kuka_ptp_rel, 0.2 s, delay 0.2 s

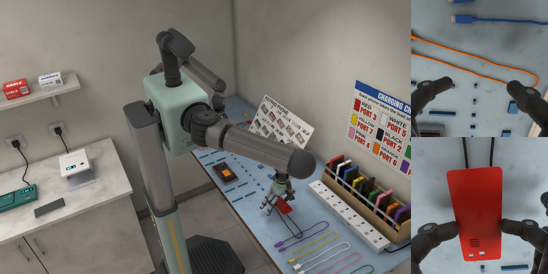R joints 83 61 -120 119 -59 -20 -36, 365 -304 901, -1 1 -100, -100 2 1, 44, tips 0 -32 129, 23 78 145, 0 30 131, -23 85 143. L joints 88 59 -122 120 -61 -17 -33, 379 298 924, 0 1 -100, 100 -1 0, 64, tips 0 42 140, 23 -103 129, 0 -39 141, -23 -103 129. Torso joints 881. Base. Camera -286 -1141 2066, 29 75 -59, 90 -43 -10

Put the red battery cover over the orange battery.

R: PTP_REL {A1 -0.96, A2 -7.55, A3 -0.05, A4 1.81, A5 -1.58, A6 -2.42, A7 9.08}
R: GRIP(29.2)
L: PTP_REL {A1 -0.15, A2 -0.07, A3 -0.05, A4 -0.14, A5 0.17, A6 -0.09, A7 -0.09}
L: GRIP(63.8)
SET_torso({t1 1.2})
